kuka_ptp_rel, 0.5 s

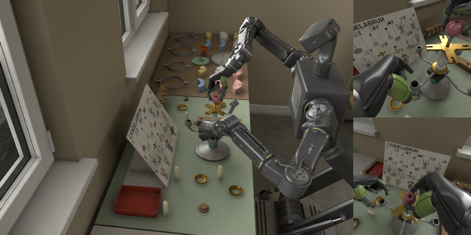R joints 119 28 -96 115 75 -61 108, 445 53 296, 1 50 -87, 100 0 0, 19, tips 15 23 124, 15 69 125, 7 45 63, -10 43 56, -22 42 51. L joints 64 67 -55 116 94 -57 34, 447 176 191, -17 -49 -85, -94 34 -1, 32, tips 15 -14 124, 15 -78 125, 6 -44 74, -10 -40 66, -21 -39 59. Torso joints 332. Base. Camera 418 1376 1106, 12 -81 -57, -99 -14 -2

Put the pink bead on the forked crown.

R: PTP_REL {A1 -2.22, A2 -0.03, A3 -2.78, A4 2.19, A5 -5.28, A6 1.65, A7 3.64}
R: GRIP(3.9)
R: SET_thumb({thumb_x -1.2, thumb_y -0.4, thumb_z -0.7})
L: PTP_REL {A1 0.08, A2 0.03, A3 0.04, A4 0.13, A5 -0.01, A6 -0.07, A7 0.14}
L: GRIP(31.7)
